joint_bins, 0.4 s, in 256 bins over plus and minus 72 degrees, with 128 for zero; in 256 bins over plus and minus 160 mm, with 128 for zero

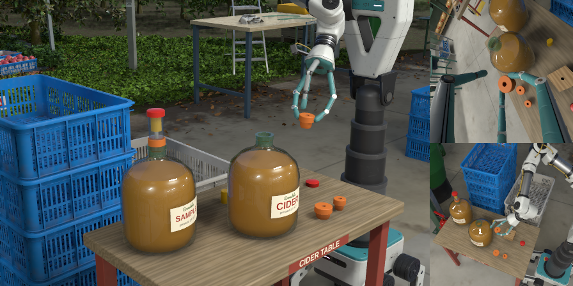R joints 118 11 -112 119 -121 62 98, 502 126 286, 61 26 -74, -68 -30 -67, 53, tips 0 -44 200, 24 11 202, -23 15 203. Torso joints 351. Camera 1658 1058 691, -63 -71 -32, -75 66 0

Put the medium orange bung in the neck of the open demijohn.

126 130 126 105 137 120 109 55 128 128 128 128 128 128 128 128 128 128
